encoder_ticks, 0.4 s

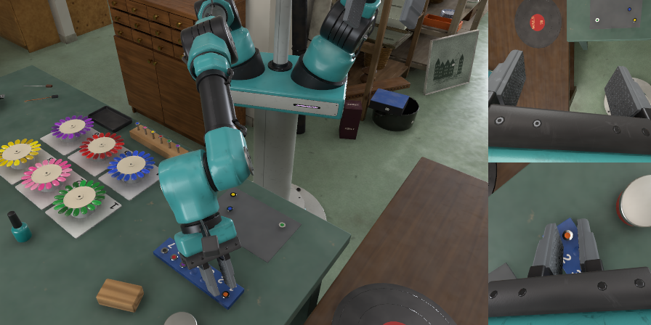R joints -18 79 31 -3 42 153, 916 60 47, 45 41 -79, 67 -74 0, 20. L joints -16 6 108 -31 37 172, 588 252 402, 59 -13 -80, -53 -81 -26, 94. Camera 1280 195 644, -74 -19 -65, -24 97 0
1843,2949,2405,2016,2522,3788,20,1866,2114,3278,1692,2466,4006,94

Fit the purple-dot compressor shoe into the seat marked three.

1880,2830,2631,2018,2430,3756,20,1866,2114,3278,1692,2466,4007,94
